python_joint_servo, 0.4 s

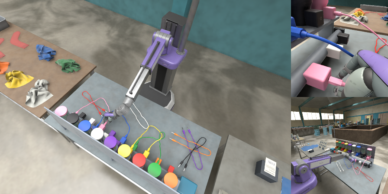R joints -7 75 260 -50 -56 128, 889 -24 51, 55 2 -83, 5 -100 1, 0, tips 9 38 122, 16 60 122, 7 33 70, -8 28 64, -17 31 56. Torso joints 704. Base. Camera 1230 507 1309, -50 -26 -83, -54 84 6
arm.servo_j([-0.115, 1.307, 0.260, -0.871, -0.979, 2.225])
arm.gripper.move(0.000)
arm.move_thumb(0.009, 0.038, 0.122)
arm.move_index(0.016, 0.060, 0.122)
arm.move_middle(0.007, 0.033, 0.070)
arm.move_ring(-0.008, 0.028, 0.064)
arm.move_little(-0.017, 0.031, 0.056)
torso.move(0.704)
base.move(0.000, 0.000, 0.000)

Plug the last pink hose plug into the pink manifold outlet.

arm.servo_j([-0.115, 1.305, 0.249, -0.867, -0.982, 2.221])
arm.move_thumb(0.015, 0.046, 0.120)
arm.move_index(0.017, 0.054, 0.121)
arm.move_middle(0.007, 0.033, 0.073)
arm.move_ring(-0.009, 0.029, 0.064)
arm.move_little(-0.017, 0.031, 0.059)
